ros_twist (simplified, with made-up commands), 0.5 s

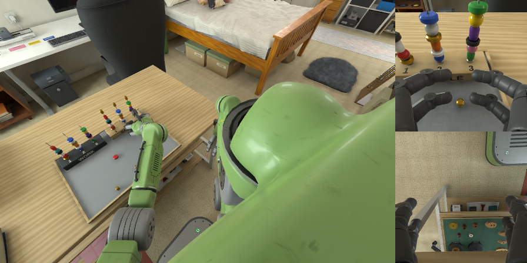R 286 -450 -5, 0 0 -100, 1 100 0, 126, tips 18 -74 147, 18 74 147, -18 74 147, -18 -74 147. L 653 -226 52, 86 -8 -50, -9 -100 0, 25, tips 18 20 130, 18 -20 130, -18 -20 130, -18 20 131. Base. Camera 82 -57 669, 40 -44 -81, -74 -68 0

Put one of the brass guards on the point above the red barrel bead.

right_twist: {linear: {x: 0.000, y: 0.000, z: 0.000}, angular: {x: 0.00, y: 0.00, z: 0.00}}
right_gripper: {position: 0.126}
right_thumb: {thumb_x: 0.000, thumb_y: 0.000, thumb_z: 0.000}
right_index: {index_x: 0.000, index_y: 0.000, index_z: 0.000}
right_middle: {middle_x: 0.000, middle_y: 0.000, middle_z: 0.000}
right_ring: {ring_x: 0.000, ring_y: 0.000, ring_z: 0.000}
left_twist: {linear: {x: 0.000, y: 0.000, z: -0.034}, angular: {x: 0.00, y: 0.00, z: 0.00}}
left_gripper: {position: 0.013}
left_thumb: {thumb_x: 0.000, thumb_y: -0.012, thumb_z: 0.000}
left_index: {index_x: 0.000, index_y: 0.011, index_z: 0.001}
left_middle: {middle_x: 0.000, middle_y: 0.009, middle_z: -0.001}
left_ring: {ring_x: 0.000, ring_y: -0.011, ring_z: 0.001}
cmd_vel: {linear: {x: 0.000, y: 0.000}, angular: {z: 0.000}}
